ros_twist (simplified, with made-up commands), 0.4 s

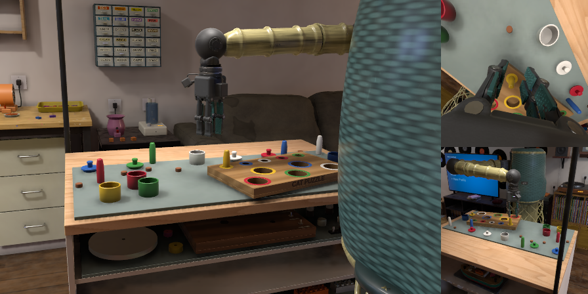R 705 -38 144, 0 0 -100, 28 -96 0, 36. Camera -240 676 380, 76 -61 -24, -62 -78 2

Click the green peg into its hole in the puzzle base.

twist: {linear: {x: 0.199, y: 0.087, z: 0.000}, angular: {x: 0.00, y: 0.00, z: 0.00}}
gripper: {position: 0.036}
